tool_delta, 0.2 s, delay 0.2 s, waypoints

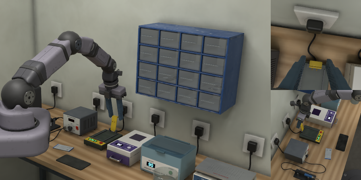R -68 662 1687, 13 97 20, 82 0 -57, 50. Camera 772, 1 30 95, 100 -4 0

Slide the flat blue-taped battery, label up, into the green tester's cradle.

R489499496499499500505
